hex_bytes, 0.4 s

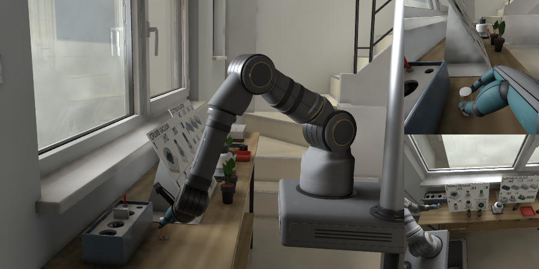R -99 441 1107, -64 69 35, 48 0 88, 8, tips 13 25 105, 13 54 106, 5 36 62. Base. Camera 487, 0 18 98, 100 0 0

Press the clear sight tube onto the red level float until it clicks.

898802774800800800FFF80E86C7D18147967D67FE8027C7800800800
